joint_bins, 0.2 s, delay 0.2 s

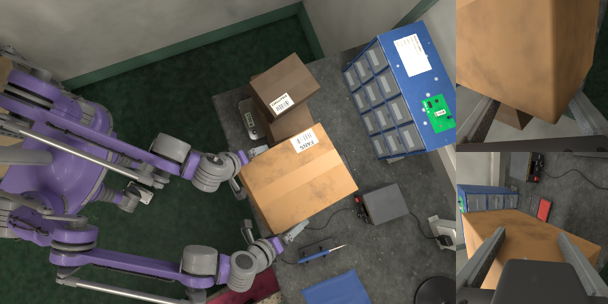R joints -18 49 76 35 47 37, 725 169 314, 44 61 -66, -39 -53 -75, 80. L joints 3 8 93 -28 62 150, 533 306 312, 34 44 -83, -49 -67 -56, 80. Torso joints 289. Camera 507 193 1191, -5 10 -99, 90 43 0

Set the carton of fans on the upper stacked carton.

118 122 126 114 120 146 255 143 121 122 138 120 108 255 128
